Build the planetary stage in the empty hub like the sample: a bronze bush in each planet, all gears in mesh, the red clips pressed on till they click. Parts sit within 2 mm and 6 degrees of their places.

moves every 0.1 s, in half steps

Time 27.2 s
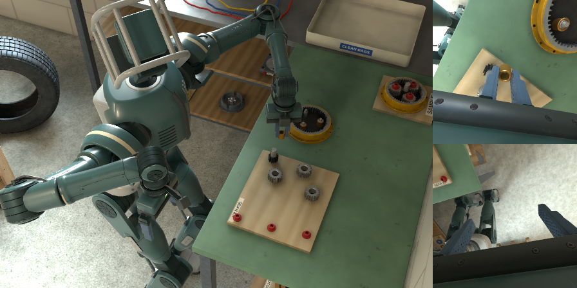C549 R462794443499600500457500410110e390754429 L552851563501600499600499504021e537789638

L563500594500482500500
L563500596500484500500
L561500596500484500500
L561500594502484500500
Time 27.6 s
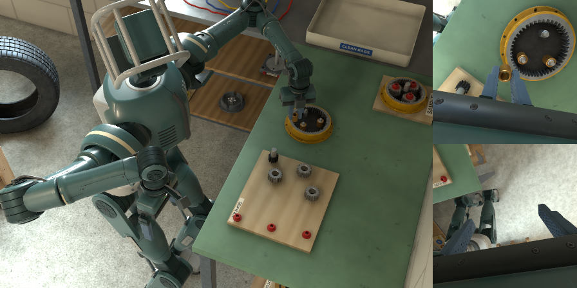C549 R462794443499600500457500410110e390754429 L565851583501600499599499516021e527790649

L558502589502484500500
L549512573500486498500
L536524554500490498500
L520532531
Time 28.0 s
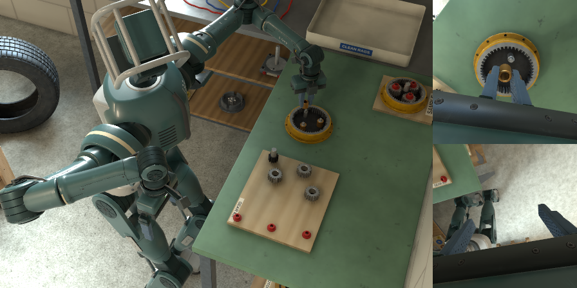C549 R462794443499600500457500410110e390754429 L575854598501600500597499526021e522791653

L510532512500498500500
L502522502
hold
hold
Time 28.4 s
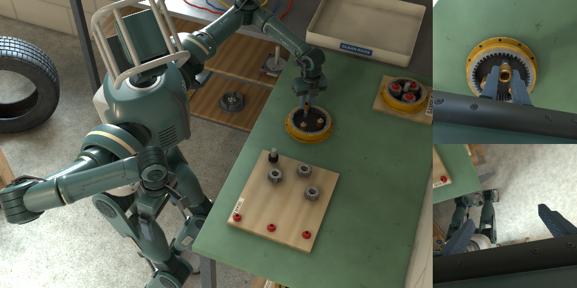C549 R462794443499600500457500410110e390754429 L576858600501600500596499527021e522792653

hold
L502504498
L502510498
L502518500
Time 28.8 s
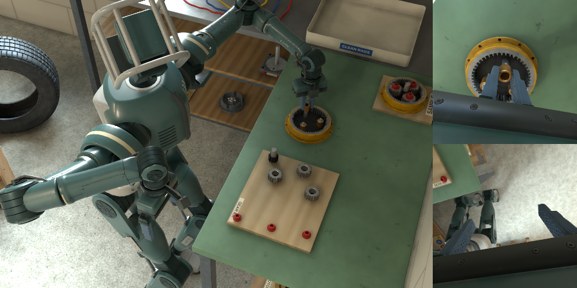C549 R462794443499600500457500410110e390754429 L576860600501600500596499527021e522792653

L502520500
L500520500
L500520500
L500522500
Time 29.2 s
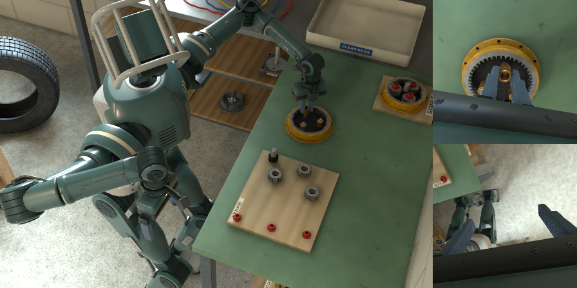C549 R462794443499600500457500410110e390754429 L577864600501600500596499527021e523793652

L500522500
L500520500
L500518500
L500510500
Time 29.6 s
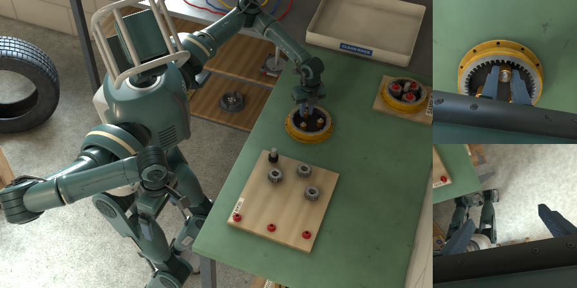C549 R462794443499600500457500410110e390754429 L577868600501600500596499527021e524793652

hold
hold
L500500500502500500510
L500500500500500500508
hold
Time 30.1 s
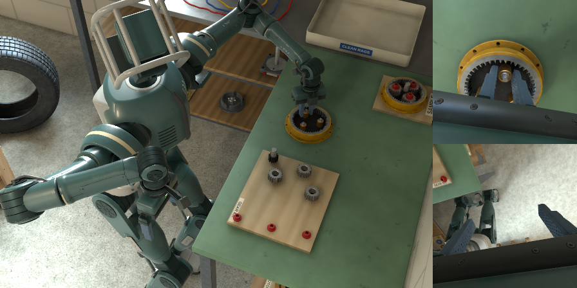C549 R462794443499600500457500410110e390754429 L577868600501600500596499527029e524793651

L500500500
L500492500
L500478500
L501462496502500502500
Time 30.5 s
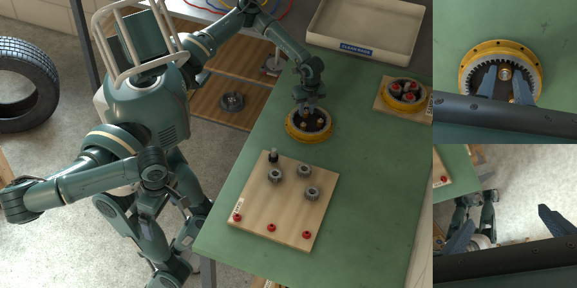C549 R462794443499600500457500410110e390754429 L577866600501600500596499527029e523793652

L498454491
L495460473500498500533
L492476449e524492482
L489492422500496500500e539494467
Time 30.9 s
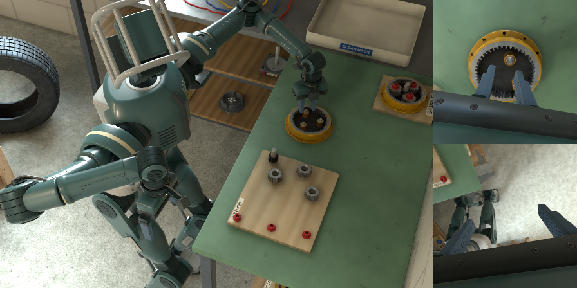C549 R462794443499600500457500410110e390753429 L576859594501600500596499528037e525792650

L487500402e552496451
L485502391500496500500e559498440
L483500389500494500500
L484500387500494500500
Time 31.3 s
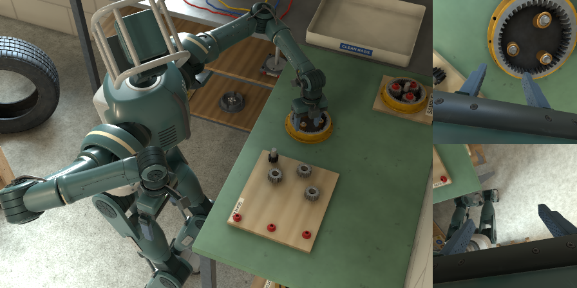C549 R462794443499600500457500410110e390754429 L573859573501600500595499531062e537791639

L486500387500496500500
L486500387500496500500
L483500389500494500500
L484500397
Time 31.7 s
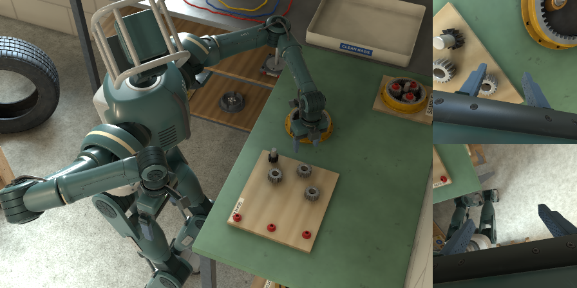C549 R462794443499600500457500410110e390754429 L569859549500600501594499534062e547792621

L488500414498496500500
L492506437e517496446
Re500504500 L494516466e508500469
L498516487
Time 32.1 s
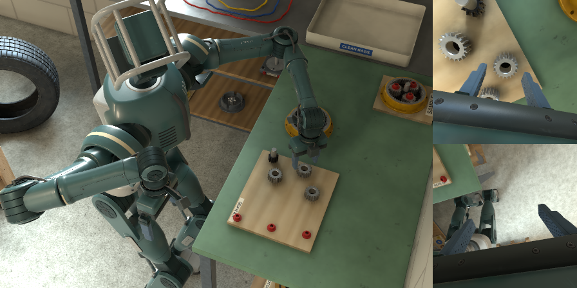C549 R462794443499600500457500410110e390754429 L567860535500600500593499536062e551792609

hold
hold
L500500500
hold
L502506498
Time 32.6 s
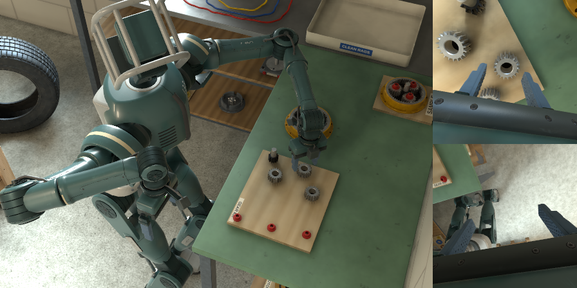C549 R462794443499600500457500410110e390754429 L567861535500600500593500536062e551793608

L507518497
L506528499
L504534501
L500526500
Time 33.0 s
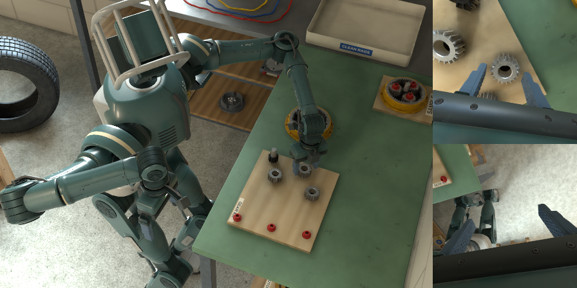C549 R462794443499600500457500410110e390754429 L568867535500600500593500536062e551795607

hold
L500502500
L500500500
L500500500500500500475
hold
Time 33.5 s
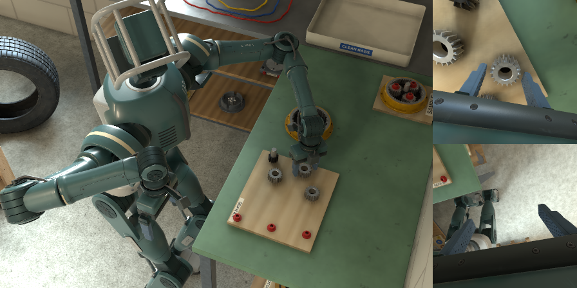C549 R462794443499600500457500410110e390754429 L568868535500600500593500536059e551796607

L500500500
hold
hold
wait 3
L500486500
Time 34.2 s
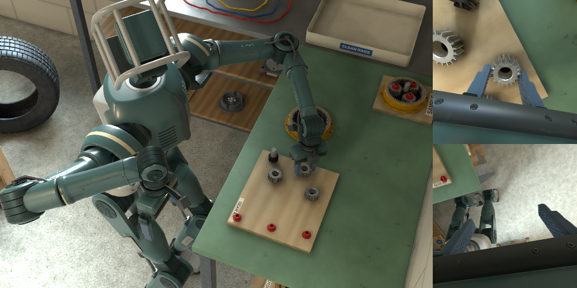C549 R462794443499600500457500410110e390754429 L568868535500600500593500536048e551796607

L500472502
L502452513498500500500
L503442527
L508452553498502500500
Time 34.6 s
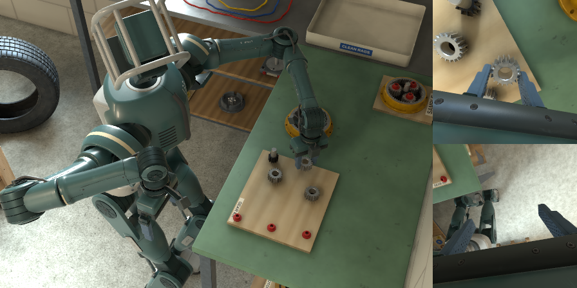C549 R462794443499600500457500410110e390754429 L568859537501600499593500536048e551793611

L512472576500504500500
L512488594500504500500
L512496602500504500500
L514500607502504500500e458494581
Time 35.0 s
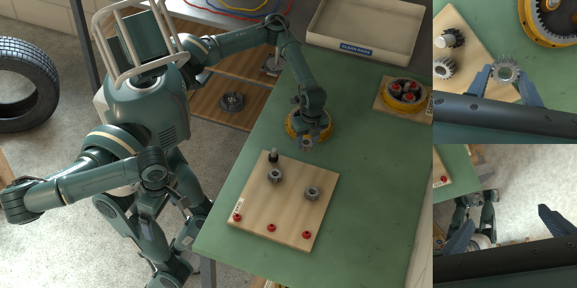C549 R462794443499600500457500410110e390754429 L571856556501600499594500533048e544791627

L514500607502504500500e453494574
L514498605500504500500e449498574
L512500604500504500500e448502567
L514498605500506500500e445500561
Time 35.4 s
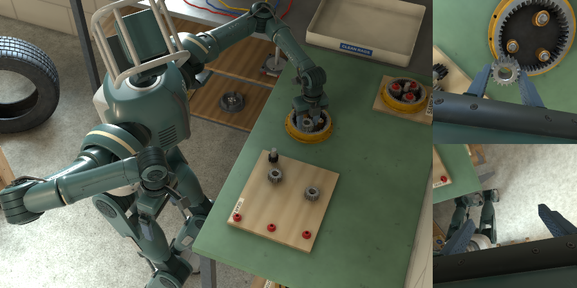C549 R462794443499600500457500410110e390754429 L574856578501600499595500530048e533791642

L513498600
L511498588502504500500
L509500569
L506506544
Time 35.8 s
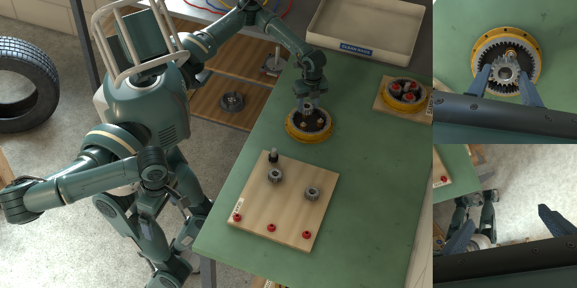C549 R462794443499600500457500410110e390754429 L576856596501600499596500527048e524791651

L502512521500500500500
L501510506
L502504502
hold
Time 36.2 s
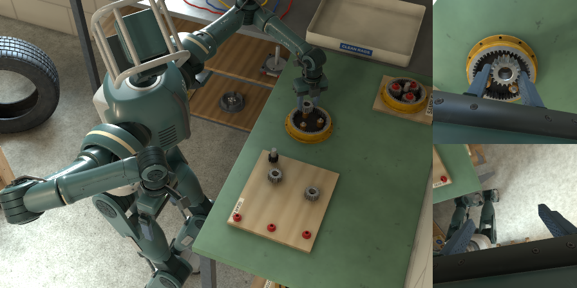C549 R462794443499600500457500410110e390754429 L577858599501600499596500527048e523791652

hold
L500504500
L500512500
L500516500502502500500
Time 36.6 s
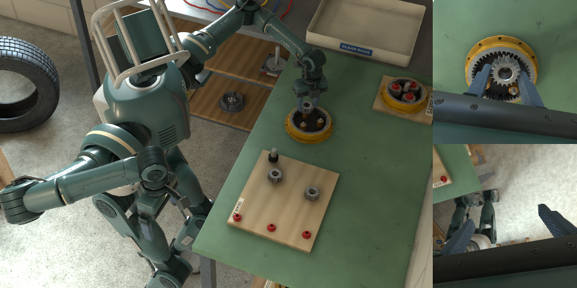C549 R462794443499600500457500410110e390754429 L577860599501600499596500527048e523792652

L500518500
L500518500
L500520500
L500520500
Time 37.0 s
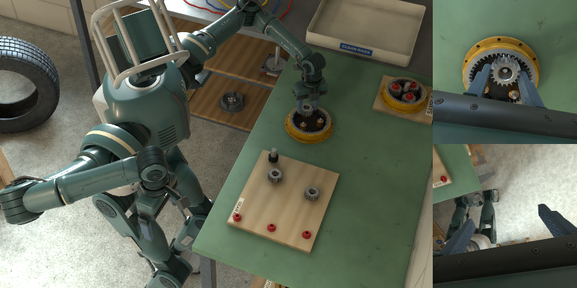C549 R462794443499600500457500410110e390754429 L577863599501600500596499527048e524792652

L498528500
L500532500
L500536500
L500540500
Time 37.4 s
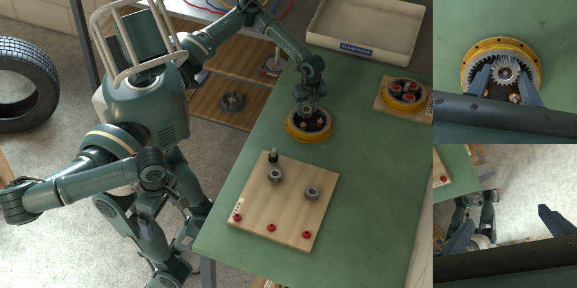C549 R462794443500600500457500410110e390754429 L577865599501600500596499527048e524792651

L500542500
L500540500
L500538500
L500532500
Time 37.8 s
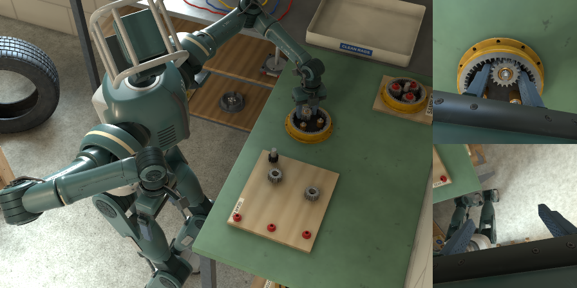C549 R462794443500600500457500410110e390754429 L577869599501600500596499527049e525793651

hold
hold
L500510502
L498502502498500500510
L498500502498500500504
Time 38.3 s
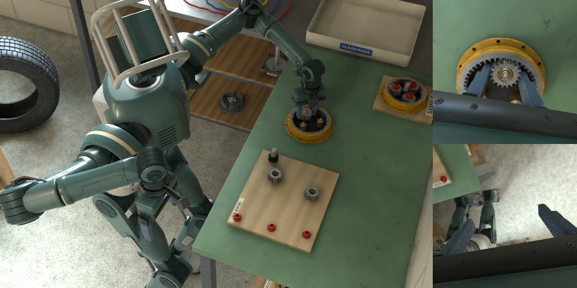C549 R462794443499600500457500410110e390754429 L577869599501600500596499527053e525793651

L500496500
L500482500
L500466498
L499446496
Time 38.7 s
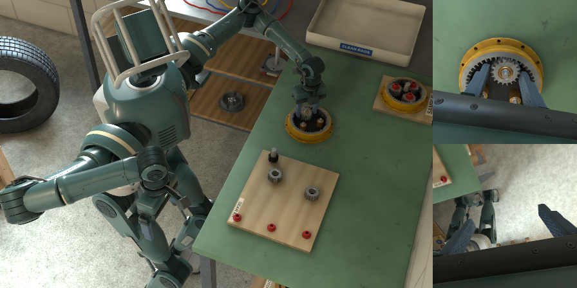C549 R462794443499600500457500410110e390754429 L577866599501600499596499527052e524793651

L493434486500502502510
L482444466500508502500
L472464446500512500500
Re502500500 L462484421500516500500e527492477
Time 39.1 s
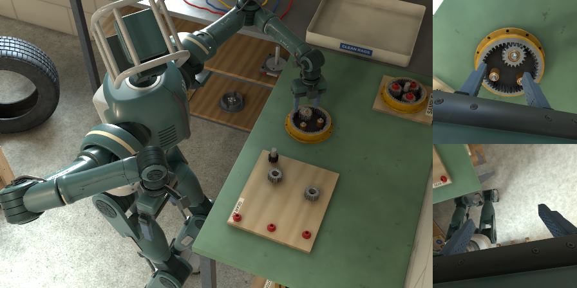C549 R462794443499600500457500410110e390754429 L573855593500600499598500522062e524791651

L453496405500520500500e540492465
L449500398500522500500
L449502398500522500500
L449502396500522500500
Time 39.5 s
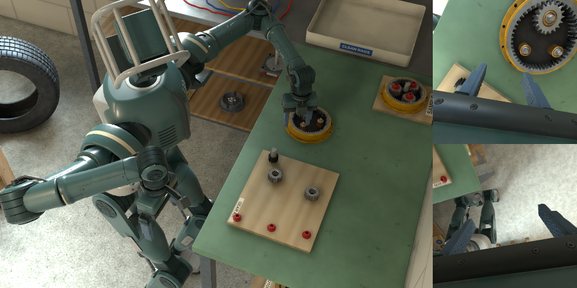C549 R462794443499600500457500410110e390754429 L563854572501600500600499507062e534790642

L451500397500522502500
L449500396500522502500e554496423
L449500398498520500500e547496416
L450500401498520500500e542496408
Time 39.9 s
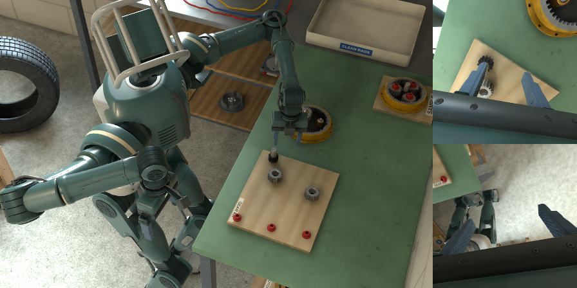C549 R462794443499600500457500410110e390753429 L553854551500600500600500492062e545790626

L453502405500520500500e539502408
L461512419500518500500e528504418
L471524439498512500500
L484532466498506500500
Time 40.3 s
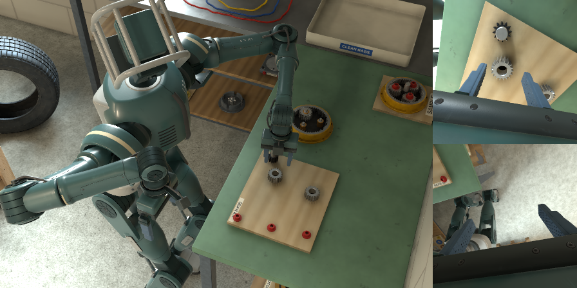C549 R462794443499600500457500410110e390754429 L544856534500600500598499479062e551791609

L493534486
L498522498
hold
L500500500
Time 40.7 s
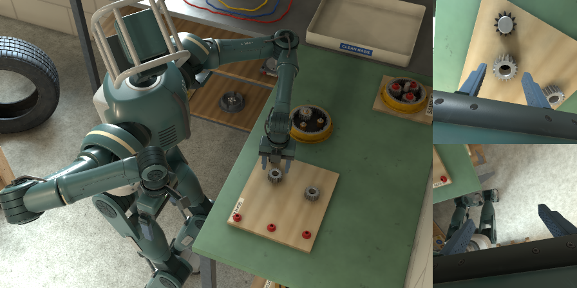C549 R462794443499600500457500410110e390754429 L543861532500600499598499479062e552793607

hold
L500502500
L500512500500502500500
L502526498
L502532498
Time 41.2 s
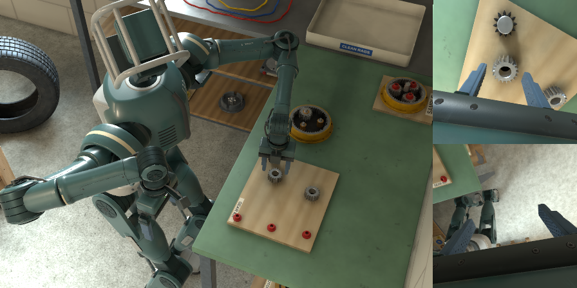C549 R462794443499600500457500410110e390754429 L543864532501600499597499478062e552795607

L502530498502500500500
L500520500
L500508500
hold
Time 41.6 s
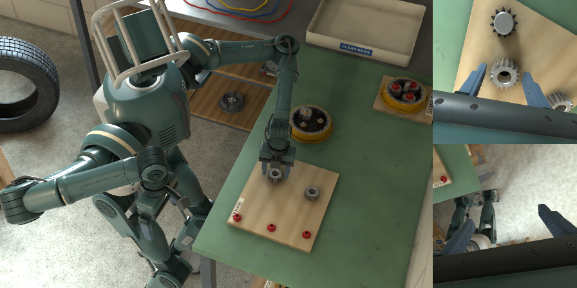C549 R462794443499600500457500410110e390754429 L544868532500600500597500478062e552797606

L500498500500500500475
hold
L500500500
hold
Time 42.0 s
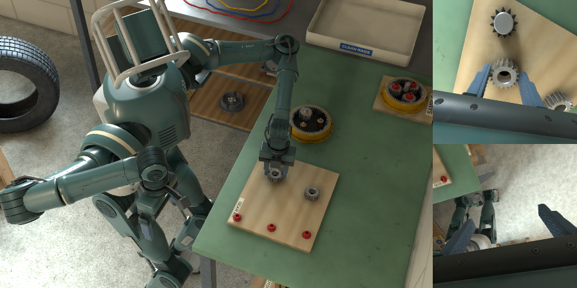C549 R462794443499600500457500410110e390754429 L544868532500600500597500478048e552797606

hold
hold
L500486500
L500468500
L503442505498502500500
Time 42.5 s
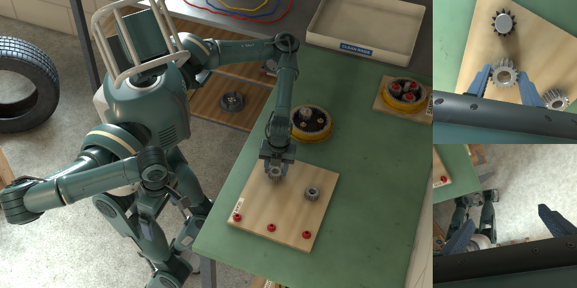C549 R462794443499600500457500410110e390754429 L544864532500600500597500478048e552795606

L507426514498504500500
L520432534500510500500
L530450555500516500500
L542472576500522502500
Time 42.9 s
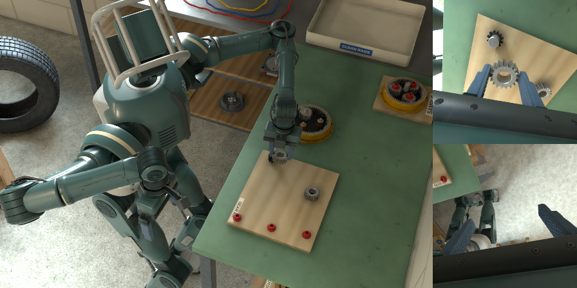C549 R462794443499600500457500410110e390754429 L548851540500600499595499469048e550790615

L550488589500526502500e465488585
L552498598502530500500
L552500598502530498500
L552500598500530500500
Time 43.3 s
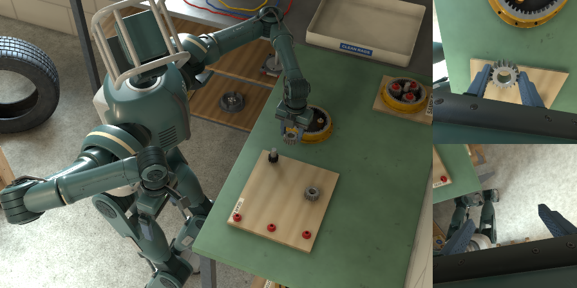C549 R462794443499600500457500410110e390754429 L559851560500600500587500450048e541789632

L554500596500528500500
L553498594500528500500
L550500589500528500500
L541512573500524500500
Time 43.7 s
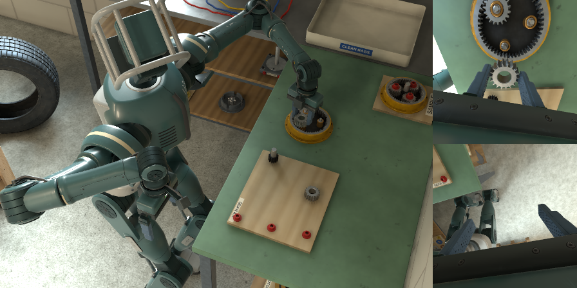C549 R462794443499600500457500410110e390754429 L570851579500600499575499434048e532790644

L530526555502516500500
L517532530502510500500e493500507
L507530514
L502518502
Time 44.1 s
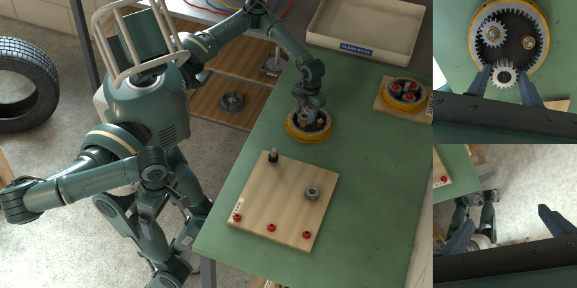C549 R462794443499600500457500410110e390753429 L573857585499600500571500430048e529791647

hold
hold
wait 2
L498506498498500498500
L499512496
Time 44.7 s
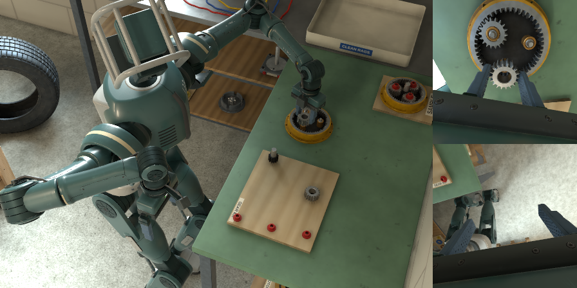C549 R462794443499600500457500410110e390754429 L573858585500600499571499430048e529791647

L498518498500498498500
L500518498
L500520500
L500520502
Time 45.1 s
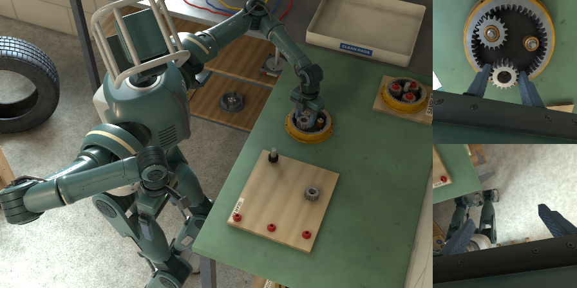C549 R462794443499600500457500410110e390754429 L573862585501600500572499430048e530792646

L500526500
L500532500
L500534500
L500540500
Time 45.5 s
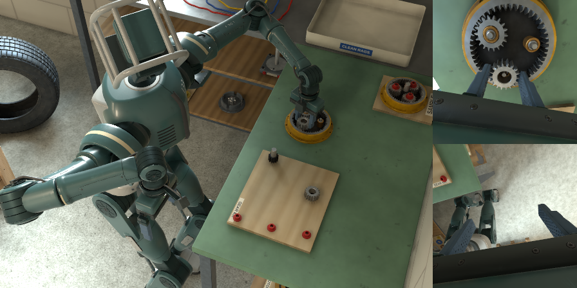C549 R462794443500600500457500410110e390754429 L573864585502600500571499430049e530792646

L498544500
L500544500
L500544500
L500546500
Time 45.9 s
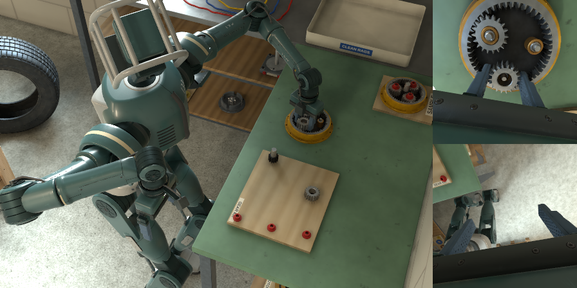C549 R462794443500600500457500410110e390754429 L573866585502600499571498430049e530793646

L500546500
hold
hold
L500516500
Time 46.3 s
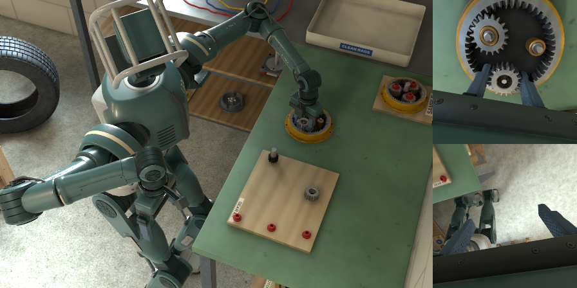C549 R462794443500600500457500410110e390754429 L573868585502600500571498430048e531794645

L500504500500500502510
L500502500500500502504
L500500500
L498490500
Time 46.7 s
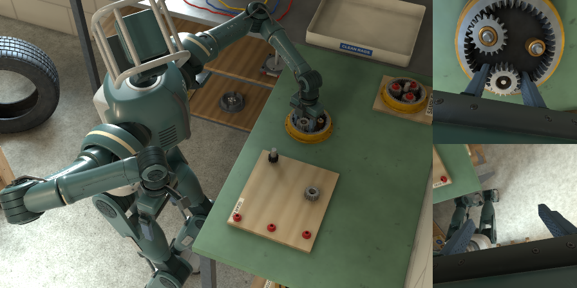C549 R462794443499600500457500410110e390754429 L573868585501600499571499430052e531794645

L500482500
L500472500
L498466500500500502500
L496470497
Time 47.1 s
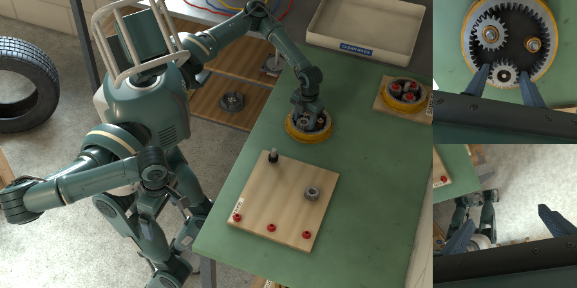C549 R462794443499600500457500410110e390754429 L573863585500600499571499430052e530793646

L496482497
hold
L500498500
L500500500500500500473
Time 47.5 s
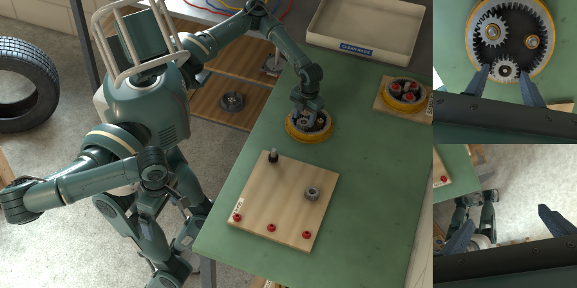C549 R462794443499600500457500410110e390754429 L572861584500600499571500430052e530792646

hold
hold
hold
hold
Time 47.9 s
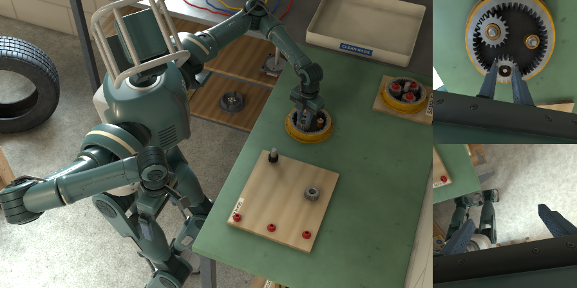C549 R462794443499600500457500410110e390754429 L572861584500600499571500430025e530792646

hold
hold
L500506500
L500512500
L500516500
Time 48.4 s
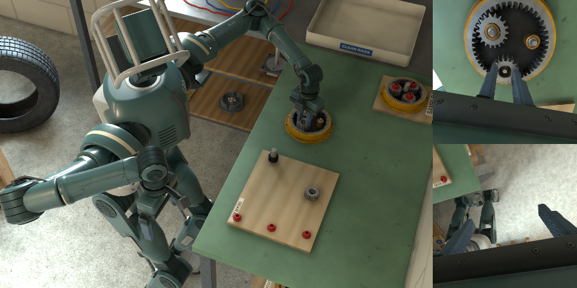C549 R462794443499600500457500410110e390754429 L572861584500600499571499430025e530792646

L500520500
L500526500
L502530502
L502536502
